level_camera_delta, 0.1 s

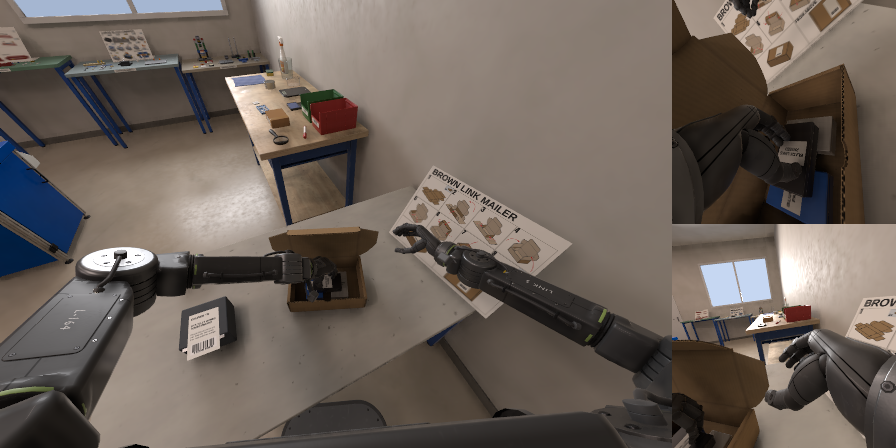R 177 505 401, -80 56 22, 6 -29 96, 41, tips 12 12 104, 18 66 105, 3 66 105, -11 67 102, -23 69 92. L -31 640 349, 3 100 3, -72 4 -69, 33, tips 12 -17 104, 17 -62 105, 4 -62 105, -11 -62 102, -23 -64 92. Base. Camera 701, 0 74 68, 100 0 0

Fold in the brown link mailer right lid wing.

R511551556473493520505t500497500i500503500m500503500r500501500l500501500 L499510500501500499504t500505501i500500500m500500500r500500500l500500500 B500500500
